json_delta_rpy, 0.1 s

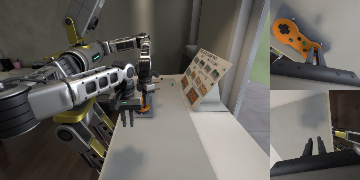R 292 -278 122, 0 0 -100, -100 1 0, 17. L 356 -28 69, 0 0 -100, 49 -87 0, 10. Base. Camera 375 -712 470, -10 90 -43, 99 8 -7

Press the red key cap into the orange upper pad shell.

{"left": {"position": {"x": -0.1, "y": -0.1, "z": -3.1}, "grip": 0.00}}
